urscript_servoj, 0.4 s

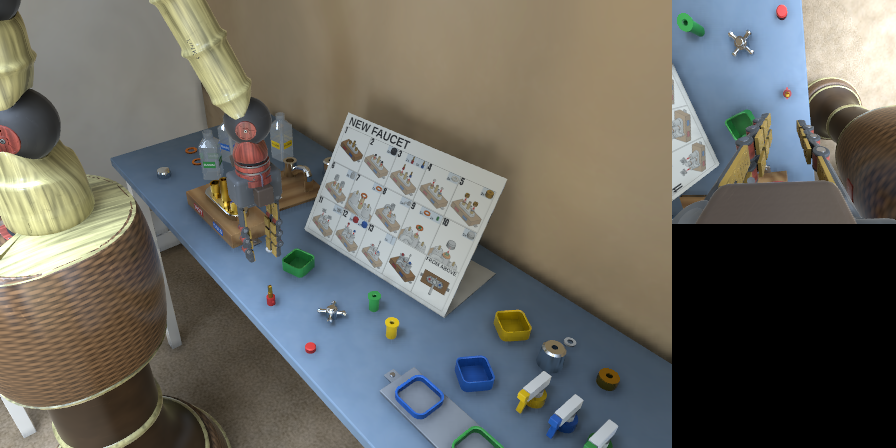R joints 38 3 37 116 -1 22 60, 338 -246 118, 0 -1 -100, -99 13 0, 39. Torso joints 284. Base. Camera -113 -1007 809, 52 62 -59, 76 -65 0
servoj([0.6716, 0.0586, 0.6514, 2.0330, -0.0192, 0.3885, 1.0457])
rq_move(180)
set_torso([0.284])
set_base([0.000, 0.000, 0.0000])

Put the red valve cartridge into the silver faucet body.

servoj([0.7676, 0.1466, 0.6761, 1.9656, 0.0020, 0.3509, 0.9298])
